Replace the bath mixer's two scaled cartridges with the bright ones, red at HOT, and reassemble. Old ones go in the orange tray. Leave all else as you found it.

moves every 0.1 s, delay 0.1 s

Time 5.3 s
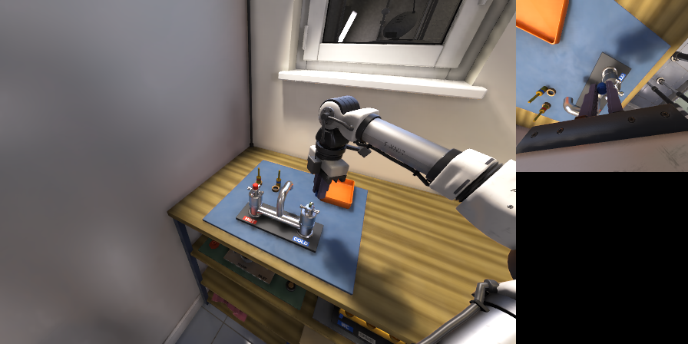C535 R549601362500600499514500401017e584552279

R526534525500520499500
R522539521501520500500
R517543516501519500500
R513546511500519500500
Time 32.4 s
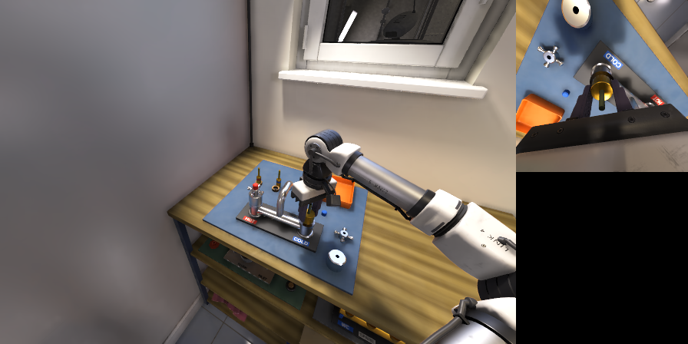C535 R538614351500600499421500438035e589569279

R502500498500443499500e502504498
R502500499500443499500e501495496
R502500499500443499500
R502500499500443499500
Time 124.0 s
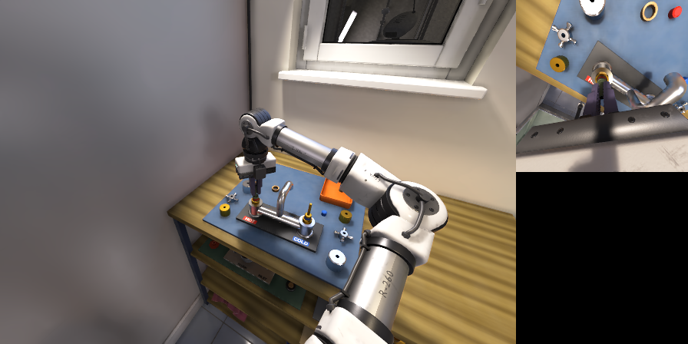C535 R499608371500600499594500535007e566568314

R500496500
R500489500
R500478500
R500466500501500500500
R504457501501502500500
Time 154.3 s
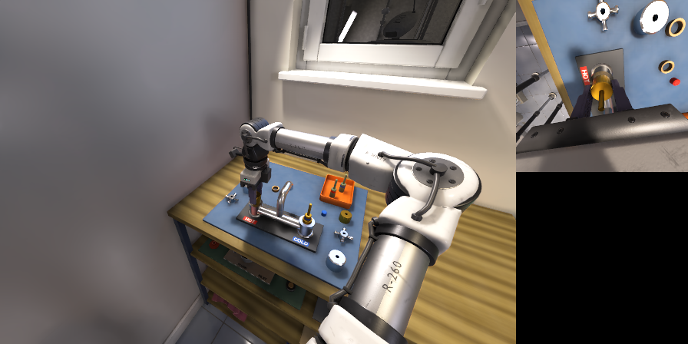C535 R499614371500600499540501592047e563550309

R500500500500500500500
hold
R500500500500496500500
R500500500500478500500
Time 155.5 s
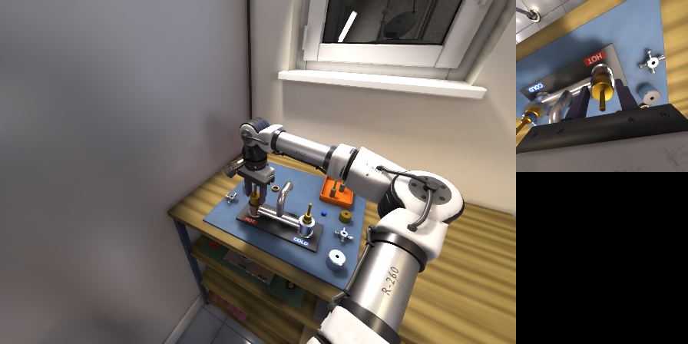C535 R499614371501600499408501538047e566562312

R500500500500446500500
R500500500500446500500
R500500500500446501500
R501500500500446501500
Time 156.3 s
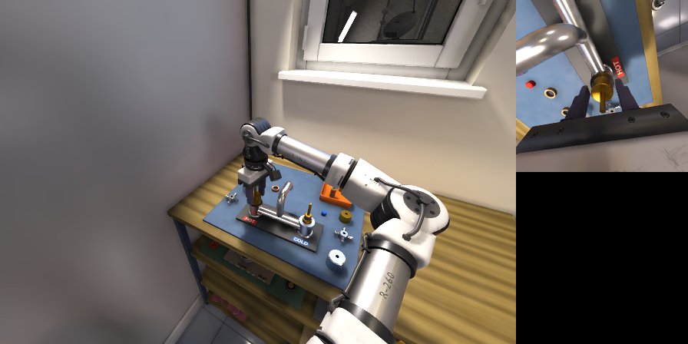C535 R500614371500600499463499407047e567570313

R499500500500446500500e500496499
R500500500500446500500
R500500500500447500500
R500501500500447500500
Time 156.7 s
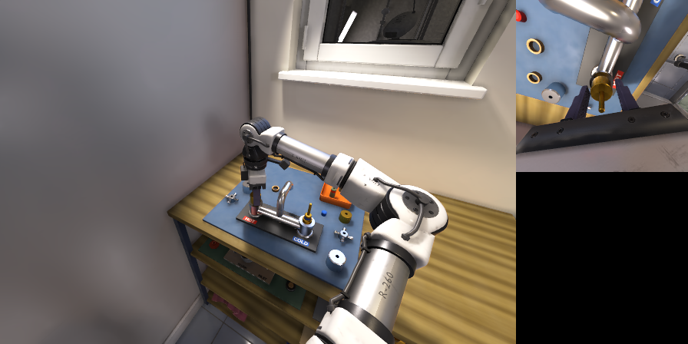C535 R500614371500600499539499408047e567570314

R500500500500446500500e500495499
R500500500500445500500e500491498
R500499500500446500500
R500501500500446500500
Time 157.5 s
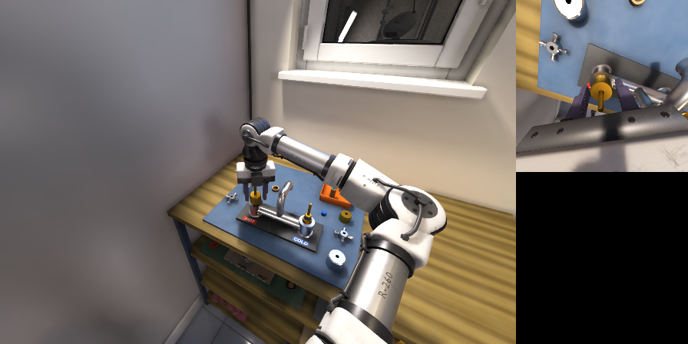C535 R500614371501600499596500528047e567570314

hold
R500500500500498500500
hold
hold
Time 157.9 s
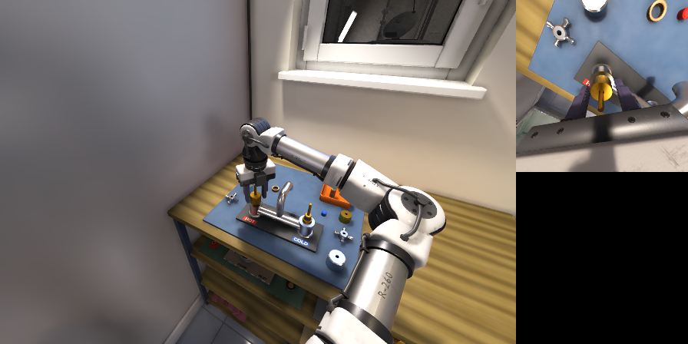C535 R499614371500600499592500539047e567570314

R500500500500500500460
R500500500500500500460
R500500500500500500460
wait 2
R500500501500500500464
R500500501500504500500
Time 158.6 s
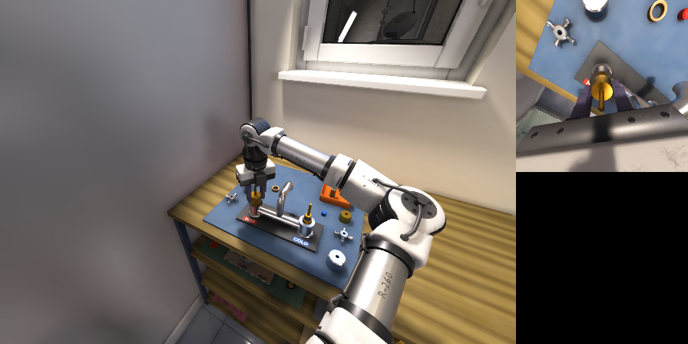C535 R499614371500600499592500539036e567570314

R500500501500522500500
R500500501500542500500
R500500501500552500500
R500500501500555500500e500486496
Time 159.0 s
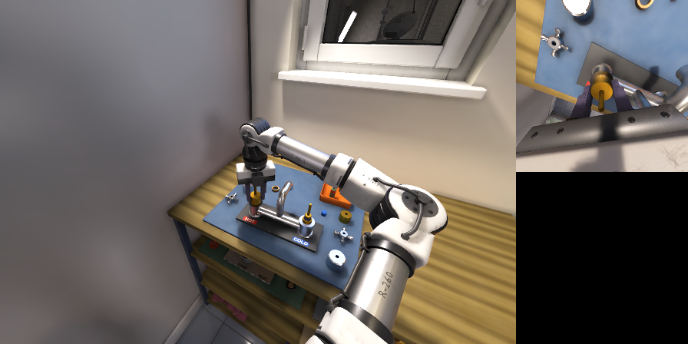C535 R499614371500600499600500490036e567568313

R501500501500555500500
R501500501500555500500
R501500501500555500500
R501500501500555500500
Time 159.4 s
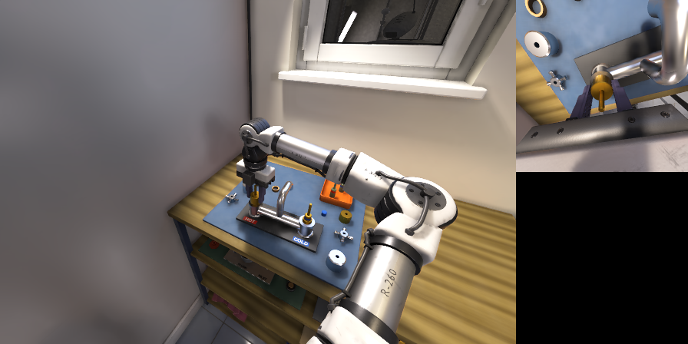C535 R499614371500600499563499423036e566562312

R501500500500555500500
R501500500500555500500
R501500500499555500500
R501500500499554500500
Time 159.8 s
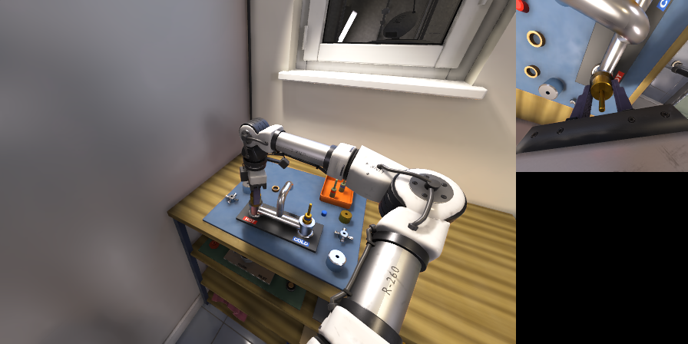C535 R499615372500600500489500401036e565557310

R501500500499554500500e501500499
R501500499499555500500
R501500499499555500500e500498499
R501500499499555500500e501503500
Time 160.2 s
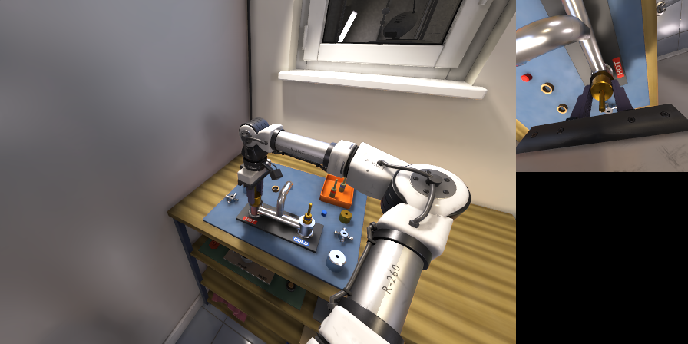C535 R499615372501600500429500430036e565555310

R501500499499554500500
R501500499499554501500e500497499
R500500499499554501500e502504500
R500500499500555501500
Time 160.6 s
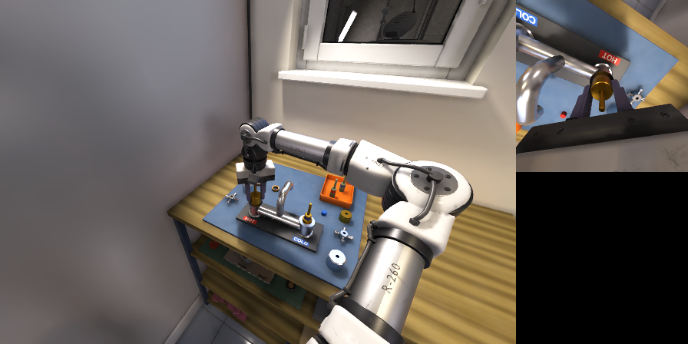C535 R499615372501600500401501511036e565555310

R500500499500555501500e502504500
R500500499500554501500e503507501
R500500499500554501500
R499500499500554501500e501500499
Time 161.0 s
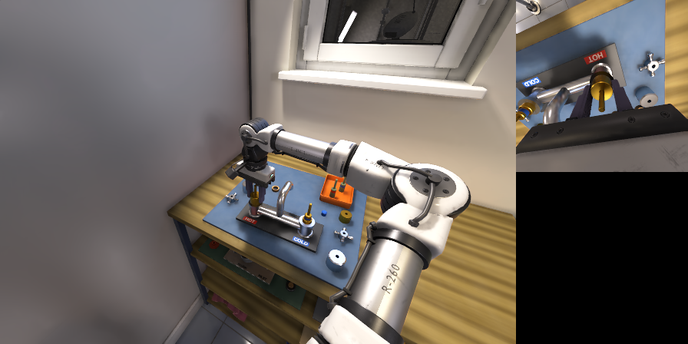C535 R499615372501600499438501578036e565556310

R499500499500554501500e502504500
R499500499500554501500
R499500499500554501500
R499500500500551501500
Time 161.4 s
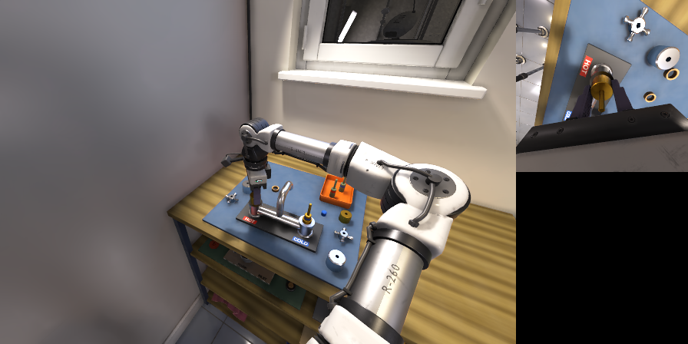C535 R500615372501600499502501600036e564554310

R499500500500533500500
hold
hold
hold
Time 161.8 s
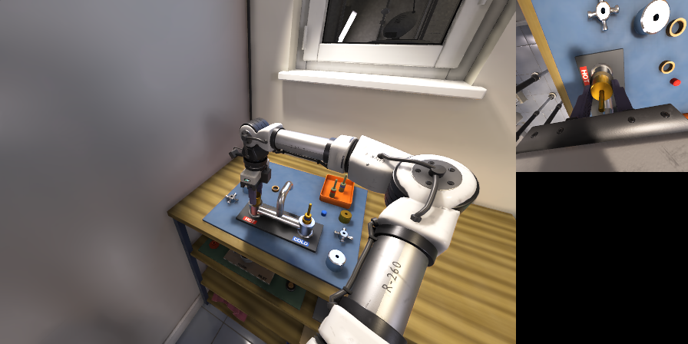C535 R500615371501600499540501592036e564551309

R499500500500500500512
hold
hold
hold
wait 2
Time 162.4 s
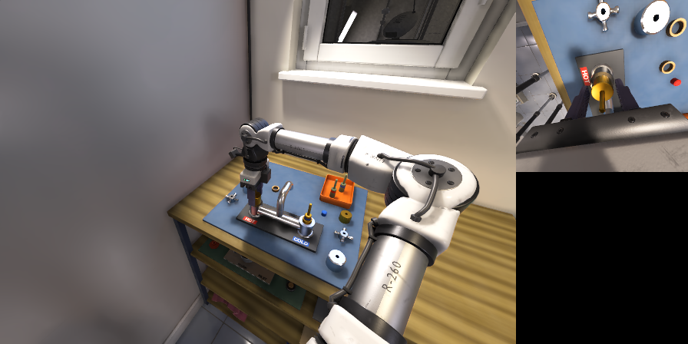C535 R499615371501600499540501592048e564551309

R501500500500487500500
R501500500500465500500
R500500500500449500500
R500500500500444500500e505519504
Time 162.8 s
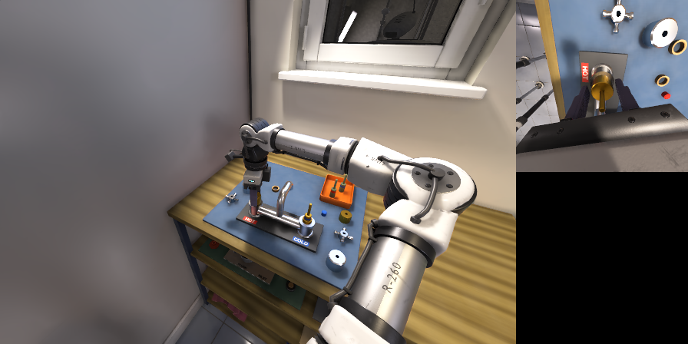C535 R499615371501600499498501600048e565554310

R500500500500443500500
R500500501500442501500
R500500500500442500500
R500501500501443500500
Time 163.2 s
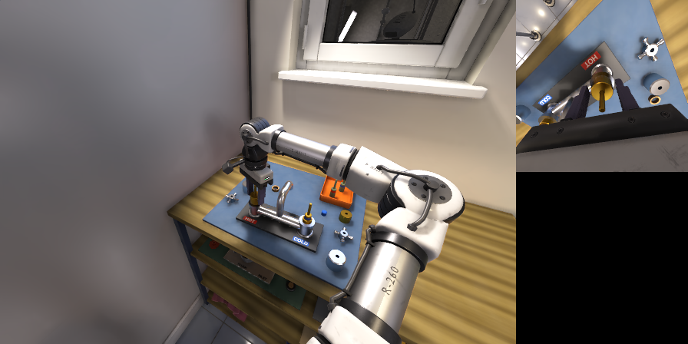C535 R499614372500600499424501565048e566561312

R500500500501443500500
R501500500500443500500
R500500500500443500500
R500500500500443500500
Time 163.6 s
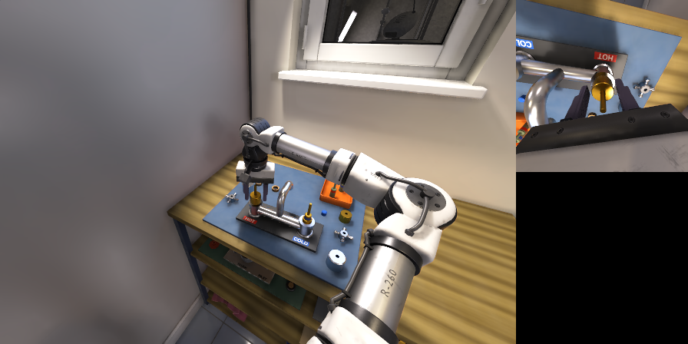C535 R499615372500600499401500488048e567566312

R500500500500443500500
R500500500500443500500
R500500500500443500500e500512503
R500500500500442500500
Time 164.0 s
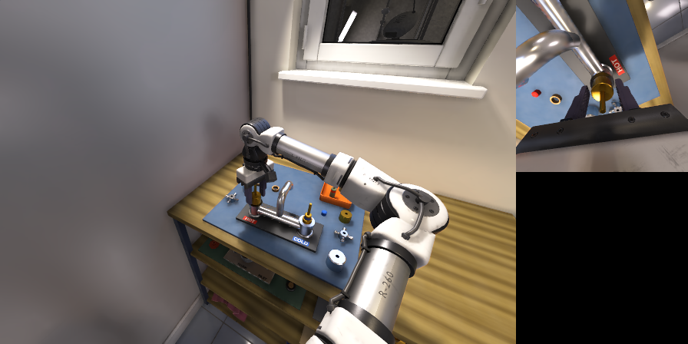C535 R500614372500600499442500419048e567570314

R500501500500442500500e500496499
R500500500500443500500
R500499499500443500500
R500501500500443501500
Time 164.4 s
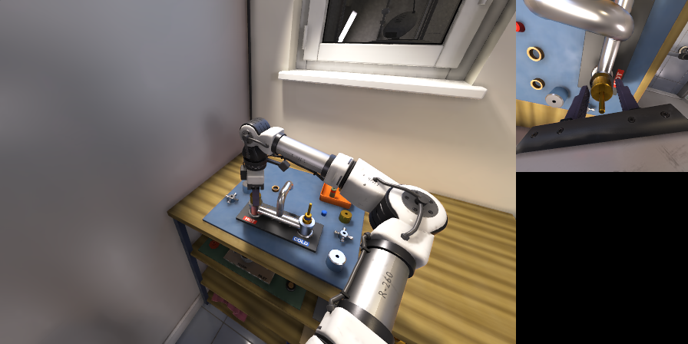C535 R499614371500600499532499405048e567570314

R500501500500443500500e501495498
R500500500500443500500
R500499500500443500500e500499500
R500501500500442500500
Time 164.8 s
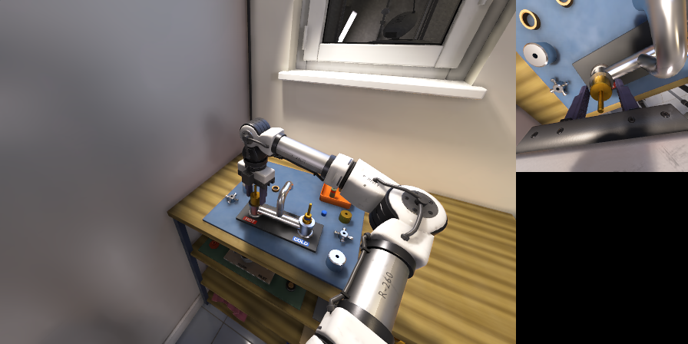C535 R499615371500600499591499460048e567571314

R501500500500442500500
R500500500500443500500e500493498
R500500501500456500500
R500499500500477500500
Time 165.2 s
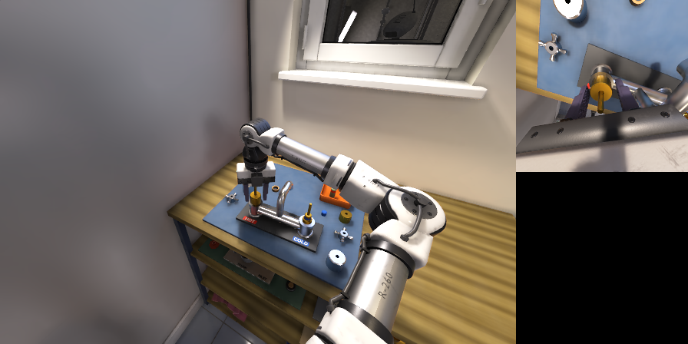C535 R500614372501600499596500529048e567569313

hold
hold
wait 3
R500501500
hold
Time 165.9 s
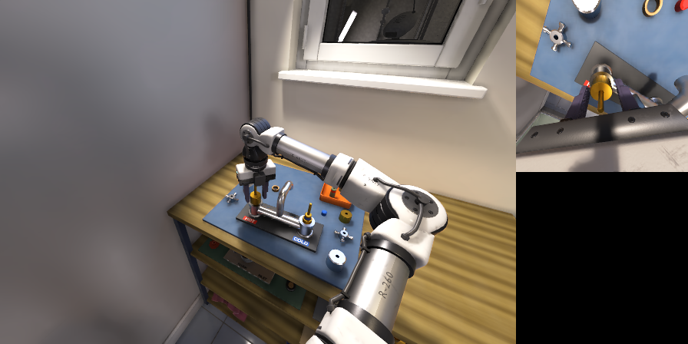C535 R500615371500600499595500531048e567570313

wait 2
R500500500500500500460
R500500500500500500460
R500500500500500500460
hold
R500500500500500500460
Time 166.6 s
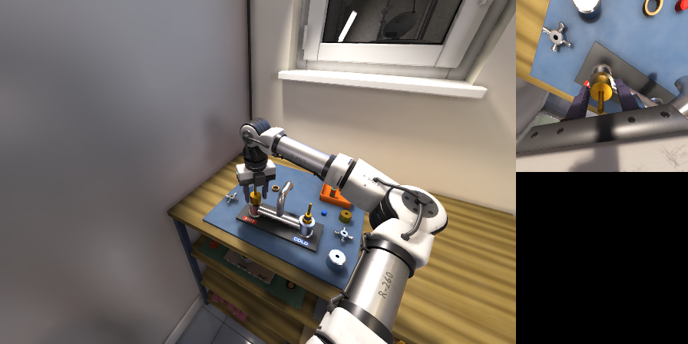C535 R499615371500600499595500531035e567570313

R500500500500500500465
hold
hold
R500500500500512500500
R501500500500534500500
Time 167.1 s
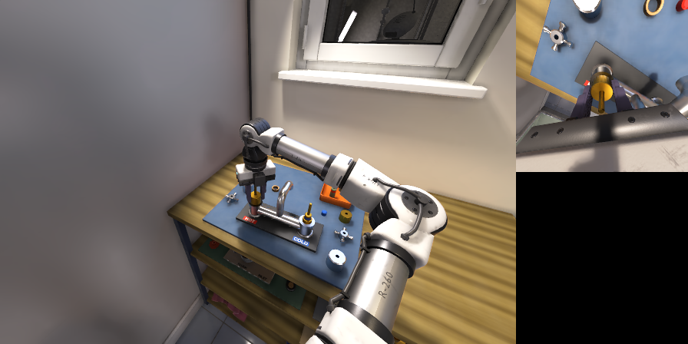C535 R499615371500600499598500518035e567569313

R501500500500550500500
R501500500500555500500
R501500500500556500500
R501500500500556500500
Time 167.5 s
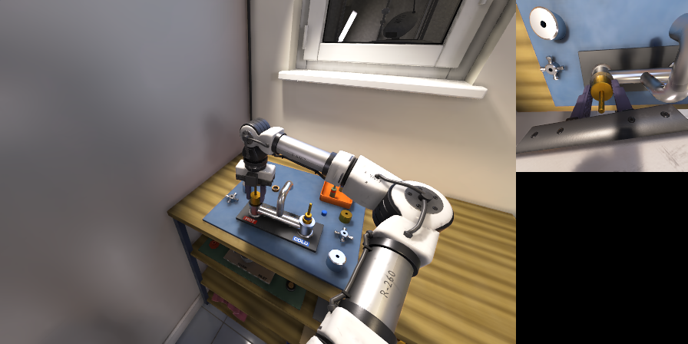C535 R499615371500600499587500452035e567565312

R501500500500556500500
R501500500500556500500
R501500500499556500500
R501500500499556500500
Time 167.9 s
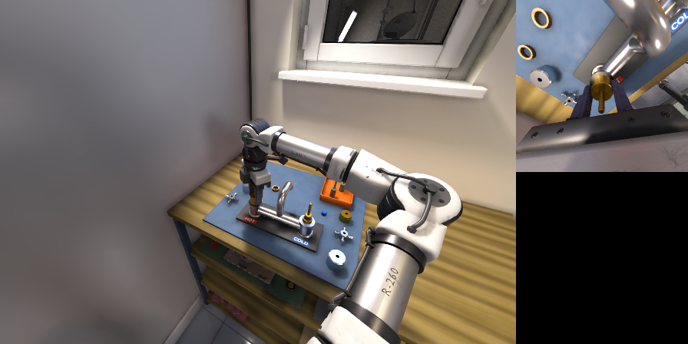C535 R499615372500600500525500403035e566560311

R501500500499555500500
R501500500499555500500
R501500499499556500500e500497499
R501500499499556500500
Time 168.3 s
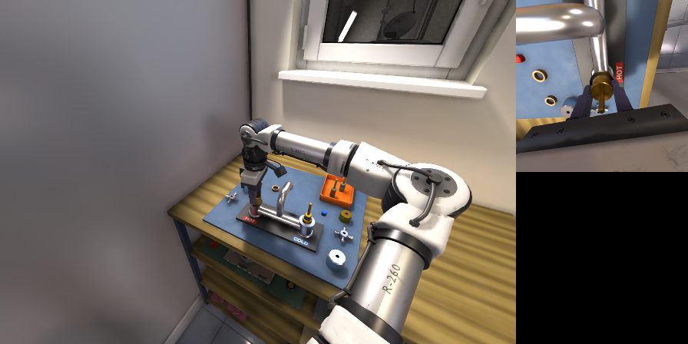C535 R499615372501600500448500415035e565556310

R501500499499556501500e500497499
R501500499499556501500e501503500
R501500499499556501500e501503500
R501500499499556501500e501502500
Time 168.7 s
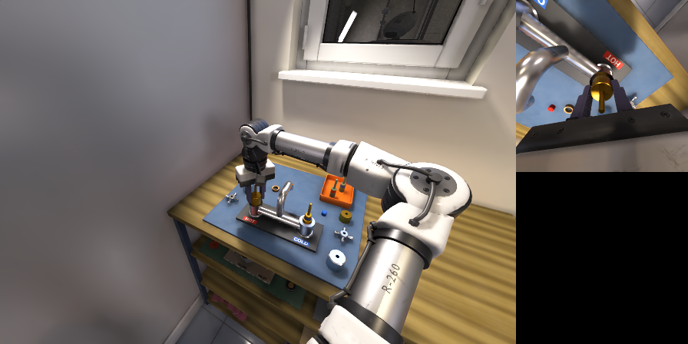C535 R499615372501600500402501479035e565555310

R500500499500556501500e502504500
R500500499500556501500
R500500499500556501500e501499499
R500500499500556501500e503505500
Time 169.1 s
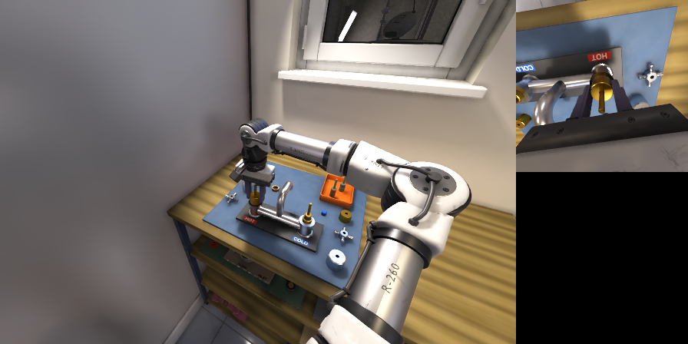C535 R499615372501600499418501557035e565555310

R500500499500555501500
R501500500500558500500e500500500
R501500500500555500500e501503500
R500500500500550500500
